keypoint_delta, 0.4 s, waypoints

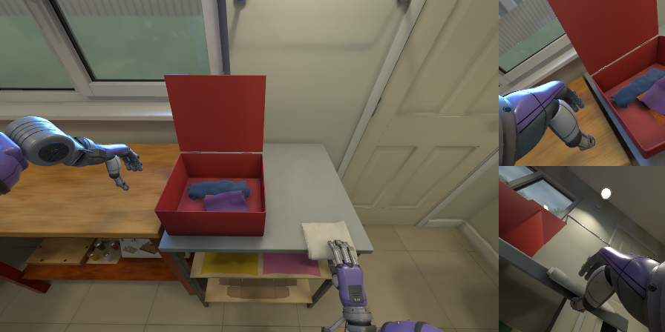R 253 588 255, -1 37 93, 0 -93 37, 46, tips 15 17 124, 21 78 125, 4 78 125, -13 78 122. L -341 387 386, 8 100 0, -1 0 -100, 60, tips 15 -10 124, 21 -85 126, 4 -84 125, -13 -85 121. Base. Head 0 42. Camera 1442, 0 67 74, 100 0 0

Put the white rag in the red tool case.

R500496503500493502500507497t500504500i500495500m500494500r500495500 Lt500500500i500500500m500500500r500500500 B500500500
